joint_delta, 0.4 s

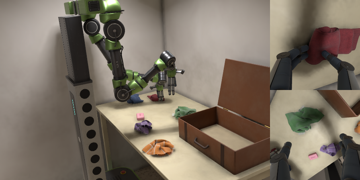R joints 17 -5 131 37 -100 130, 436 -257 252, 7 0 -100, -67 -74 -5, 126, tips 0 -75 146, 12 74 147, -12 74 147. L joints -18 18 61 -51 -87 -80, 569 185 26, 5 19 -98, 23 95 20, 35, tips 0 27 145, 12 -25 146, -12 -26 146. Torso joints 711. Base. Camera -457 -1692 815, 38 87 -31, 90 -42 -9

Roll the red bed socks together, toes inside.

R499501499500500501500t500500500i500499501m500500500 L506500497508506497491t500496500i500504500m500504500 B500500500
